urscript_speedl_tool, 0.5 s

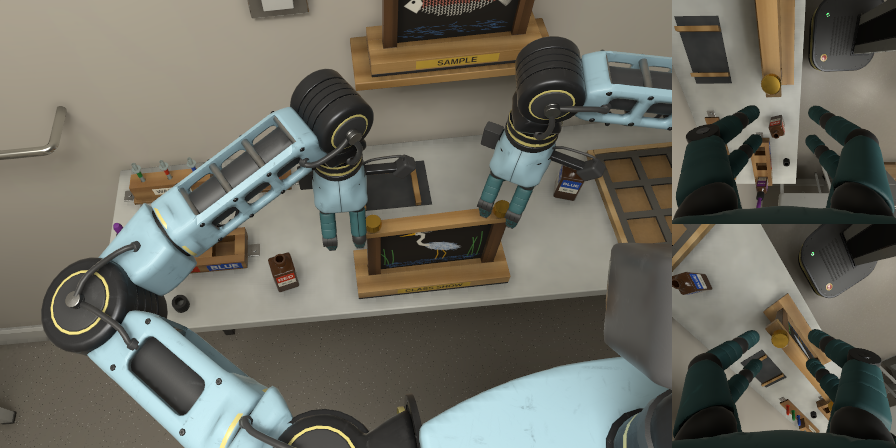R 190 675 437, 0 100 1, -49 0 -87, 50, tips 18 -33 131, 19 33 131, -19 34 131, -19 -34 131. L -36 674 408, 0 100 1, 5 1 -100, 50, tips 19 33 131, 19 -33 131, -19 -33 131, -19 33 131. Base. Camera 894, -6 86 51, 100 7 0

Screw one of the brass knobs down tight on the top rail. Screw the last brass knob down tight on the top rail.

speedl(in_tool([0.146, 0.022, -0.016, 0.00, 0.00, 0.00]), a=5) # right
rq_move(141) # right
set_thumb([0.000, 0.000, 0.000]) # right
set_index([0.000, 0.000, 0.000]) # right
set_middle([0.000, 0.000, 0.000]) # right
set_ring([0.000, 0.000, 0.000]) # right
speedl(in_tool([-0.109, 0.102, -0.015, 0.00, 0.00, 0.00]), a=5) # left
rq_move(142) # left
set_thumb([0.000, 0.000, 0.000]) # left
set_index([0.000, 0.000, 0.000]) # left
set_middle([0.000, 0.000, 0.000]) # left
set_ring([0.000, 0.000, 0.000]) # left
set_base([0.000, 0.000, 0.000])
